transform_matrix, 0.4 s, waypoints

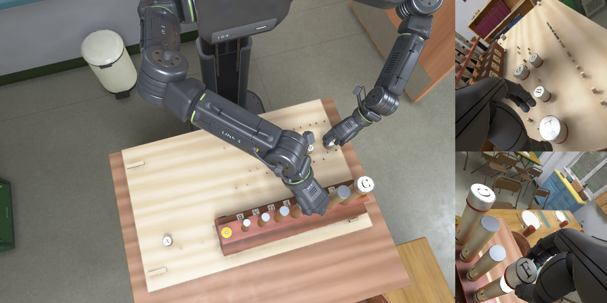R 652 4 332, 0 0 -100, 86 51 0, 24, tips 12 20 104, 20 59 105, 5 53 105, -8 36 47, -18 35 43. L 443 229 80, 0 0 -100, -26 97 0, 50, tips 13 -8 104, 20 -71 105, 6 -71 105, -8 -34 56, -18 -33 50. Base. Camera 753 -219 1133, -32 8 -94, 27 96 -1
right matrix: -0.507 0.862 0.000 0.652 0.862 0.507 -0.003 0.004 -0.003 -0.002 -1.000 0.332; gripper: 0.024; thumb: 0.012 0.020 0.104; index: 0.020 0.059 0.105; middle: 0.005 0.053 0.105; ring: -0.008 0.036 0.047; little: -0.018 0.035 0.043
left matrix: -0.965 -0.261 -0.003 0.443 -0.261 0.965 0.001 0.229 0.003 0.002 -1.000 0.080; gripper: 0.050; thumb: 0.013 -0.008 0.104; index: 0.020 -0.071 0.105; middle: 0.006 -0.071 0.105; ring: -0.008 -0.034 0.056; little: -0.018 -0.033 0.050
base: 0.000 0.000 0.000

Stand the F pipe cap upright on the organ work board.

right matrix: -0.507 0.862 0.004 0.654 0.862 0.507 0.030 0.001 0.024 0.019 -1.000 0.322; gripper: 0.009; thumb: 0.016 0.050 0.093; index: 0.018 0.039 0.099; middle: 0.005 0.041 0.099; ring: -0.009 0.035 0.047; little: -0.017 0.035 0.043
left matrix: -0.965 -0.261 -0.004 0.444 -0.261 0.965 0.001 0.228 0.003 0.002 -1.000 0.069; gripper: 0.051; ring: -0.008 -0.034 0.055
